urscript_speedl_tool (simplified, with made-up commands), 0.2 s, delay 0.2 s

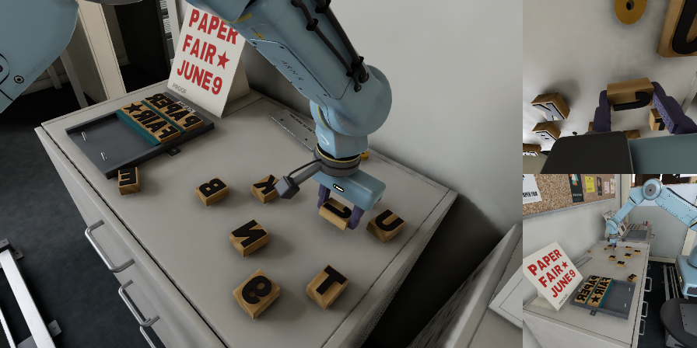R 118 395 365, 0 100 0, 72 0 -70, 49. Base. Camera 434, 2 67 74, 100 -2 0

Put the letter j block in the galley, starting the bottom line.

speedl(in_tool([-0.079, -0.198, -0.048, 0.00, 0.01, 0.82]), a=5)
rq_move(114)
set_base([0.000, 0.000, 0.00])
